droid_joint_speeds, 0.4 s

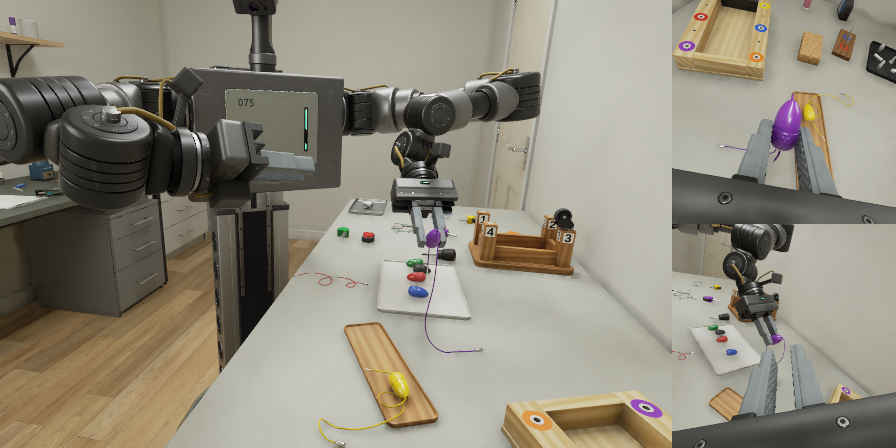R joints 84 41 -78 80 -32 59 34, 587 -114 330, -20 97 -12, 82 23 52, 15. L joints 100 37 -103 136 -61 -50 -23, 534 147 194, 73 -31 -61, -39 -92 0, 23. Torso joints 684. Base. Camera 1057 -294 406, -86 43 -28, 44 90 3

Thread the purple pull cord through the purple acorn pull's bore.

[0.00, 0.00, 0.00, 0.00, 0.00, 0.00, 0.00, 0.86, -0.05, -0.66, -0.27, -0.28, -0.33, 0.24, 0.81, 1.00, -0.002, 0.000, 0.000, 0.000]
